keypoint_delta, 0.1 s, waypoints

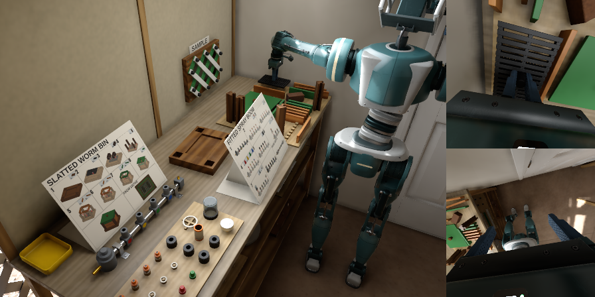R 935 503 1573, 0 100 0, 89 0 -46, 110. L 303 896 1931, 0 100 1, -51 0 -86, 17. Base. Camera 1835, -1 59 80, 100 1 0

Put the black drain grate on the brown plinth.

R500500500 L499387497507501514489501485 B500500500
